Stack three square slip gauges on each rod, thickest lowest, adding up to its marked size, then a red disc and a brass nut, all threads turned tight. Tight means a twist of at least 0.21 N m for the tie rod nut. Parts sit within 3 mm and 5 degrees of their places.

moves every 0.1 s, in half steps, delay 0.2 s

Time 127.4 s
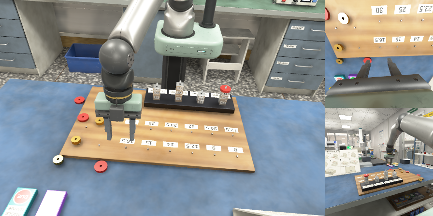C541 R473626361499599485600500497050e506538451

R461544467496506500500
R483536481
R494526492
R500512496
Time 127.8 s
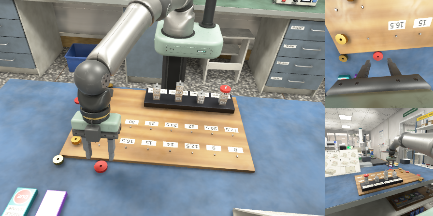C541 R462635352499599483600500492050e496562445

hold
hold
hold
R501512497
R500526496
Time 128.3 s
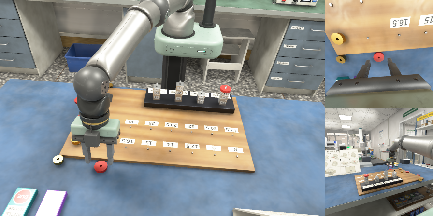C541 R461637351499598483600500492050e495566445

R500530496
R498522496
R499512498
hold
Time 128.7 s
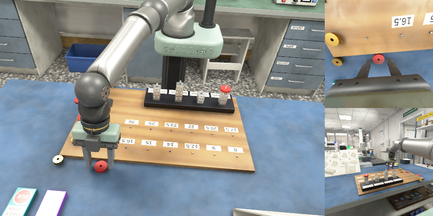C541 R462642351499599483600500492050e495570444

hold
R500500500500500500460
R500500500500500500460
R500500500500500500467
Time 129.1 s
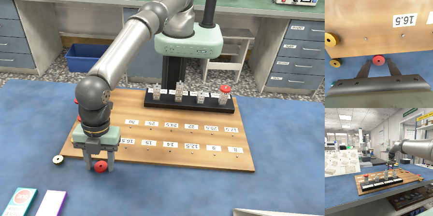C541 R461643350499598483600500492050e494572444

hold
hold
hold
R500488500
R503474503
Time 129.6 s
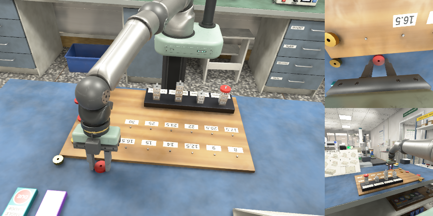C541 R461643350499598483600500492032e494572444

R517466514
R534464527
R551462541
R564462557
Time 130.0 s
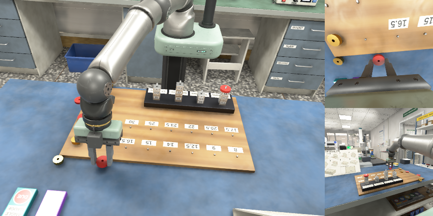C541 R464638352499598482600500492032e496564445

R573464566503500501500
R576466569e563402538
R575470567e560414543
R577470567503500501500e553424547
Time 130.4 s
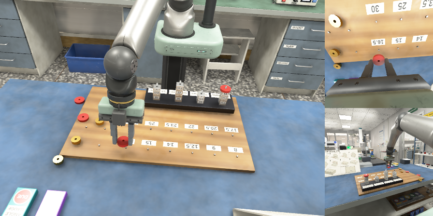C541 R478630365498598482600500493032e507537451

R575470567
R577468567
R577468567503500501500
R577470567
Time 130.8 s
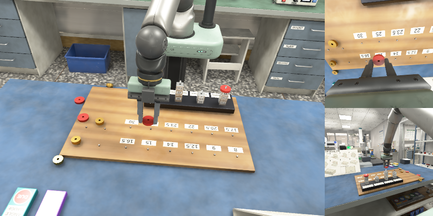C541 R495623379498599483600501493032e519519461

R576470565
R575468566
R577468567503500501500
R577468567
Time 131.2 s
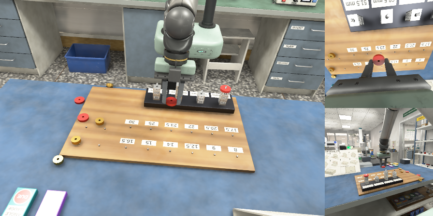C541 R513616394497599484600502493032e529507474

R574472564
R570476561
R563484553
R549496542
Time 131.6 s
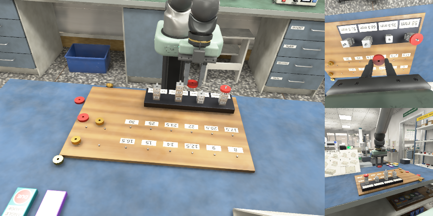C541 R529609409497599484600502493032e536498489

R531508526503500501500
R513516510
R503514501
R500506500
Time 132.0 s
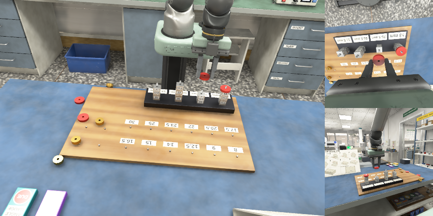C541 R538609417496599485600503493032e539494496

hold
hold
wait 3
R499516498
R499532498499500498500
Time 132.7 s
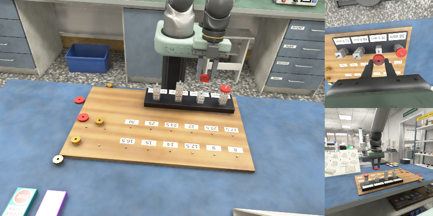C541 R539611417496599485600503493032e539495495

R500538500
R498532501
R500526500
R500518500
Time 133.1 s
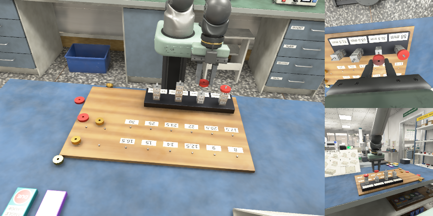C541 R539616416497599485600502493032e540497492

R500516500
R500516500
R502514499
R502514499
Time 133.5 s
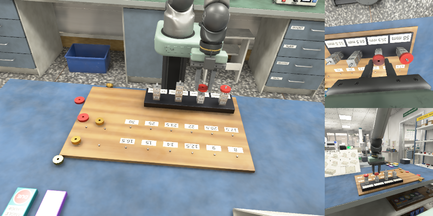C541 R538621416497599485600502493032e540498489

R499514498
R499514498
R500508500497500497500
R498502501494500496500
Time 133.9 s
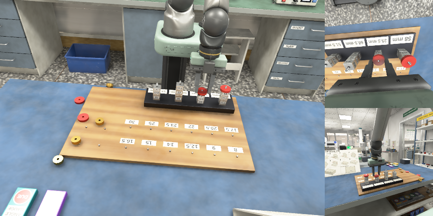C541 R539624416497599485600502493032e541500486

hold
hold
hold
R500500500500500500517
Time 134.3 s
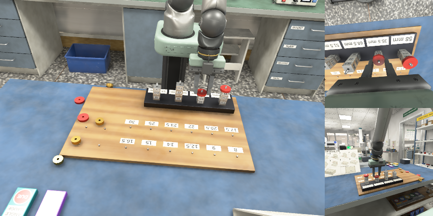C541 R538625416499598483600500493032e540500486

hold
hold
hold
hold
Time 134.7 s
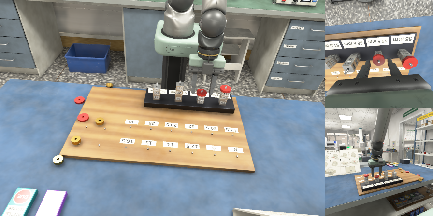C541 R538625416499598483600500493049e540500486

hold
R501488502
R500474504
R493456505
R484442503502500499500
R462440497
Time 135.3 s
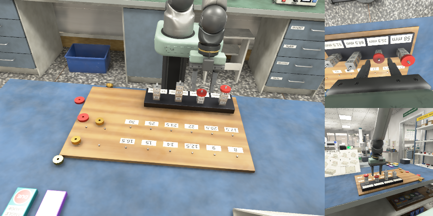C541 R538621417498598483600500493049e539498489

R437450490504500498500
R417474486504500500500
R405494483504500500500
R402510480504500500500
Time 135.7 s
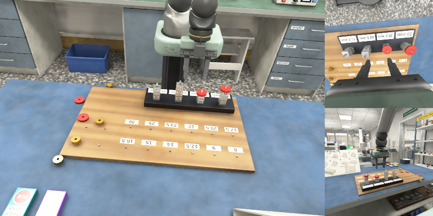C541 R528610416499599484600500493049e534494495

R402518480506500499500
R402520480e472524456
R402520480504500500500e469526455
R404520481504500500500
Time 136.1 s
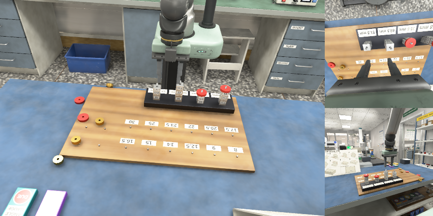C541 R506612412500599489600500493049e526497488

R402520480504502500500
R402520480504502500500
R402520480506500499500
R402520482504500500500
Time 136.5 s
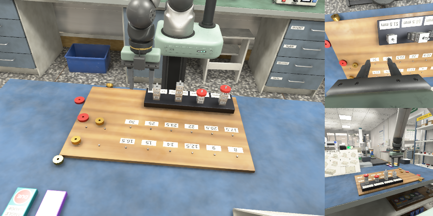C541 R484616407500600492600500492049e518503478

R402518482504500500500
R403520479504500500500
R403524479504500500500
R407530482503500501500
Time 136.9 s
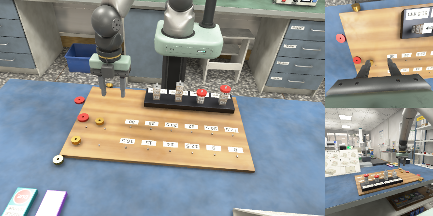C541 R462621403500600497600499492049e507513470

R412536484503500501500
R434544485503500501500
R458546490
R483538496
